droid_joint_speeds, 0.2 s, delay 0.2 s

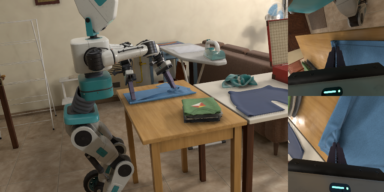R joints 93 -10 -107 63 77 -95 46, 537 -6 42, 29 -43 -86, -38 77 -51, 3. L joints 80 30 -102 135 58 -49 112, 253 -68 29, 0 -61 -79, 1 79 -61, 4. Torso joints 279. Base. Camera -39 -1706 582, 20 93 -31, 97 -24 -9

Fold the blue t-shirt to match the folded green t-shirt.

[-0.05, -0.07, -0.06, -0.10, -0.03, -0.01, -0.09, 0.99, -0.06, 0.04, -0.02, 0.00, -0.09, 0.08, -0.02, 0.95, 0.000, 0.000, 0.000, 0.00]
